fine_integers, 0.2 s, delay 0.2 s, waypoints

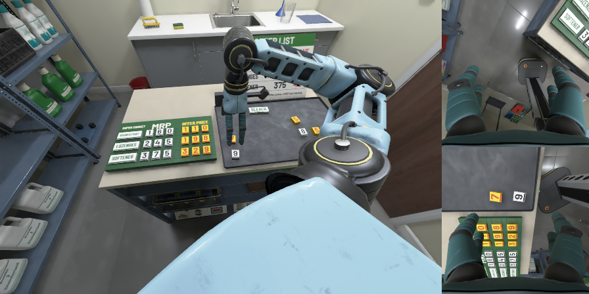R 344 -292 177, 1 0 -100, -84 54 -1, 112, tips 19 -66 131, 19 66 131, -19 66 131, -19 -66 131. L 472 272 277, 0 0 -100, 0 -100 0, 112, tips 19 66 131, 19 -66 131, -19 -66 131, -19 66 131. Base. Head -40 54. Camera 109 -47 527, 45 -37 -81, -64 -77 0
34436,-29216,17672,-15015,27501,-34,11170,1857,-6635,13096,1857,6589,13127,-1857,6582,13116,-1857,-6580,13131,47205,27232,27693,31405,6,-42,11170,1856,6611,13104,1857,-6608,13104,-1857,-6608,13104,-1857,6614,13101,0,0,0,-6979,9481

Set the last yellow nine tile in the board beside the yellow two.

32782,-30934,18596,-15055,27510,-13,11170,1857,-6629,13101,1857,6580,13133,-1857,6653,13127,-1857,-6572,13138,47269,27288,27659,31409,6,-19,11170,1856,6611,13104,1857,-6608,13104,-1857,-6608,13104,-1857,6614,13101,9,1,5,-6972,9481
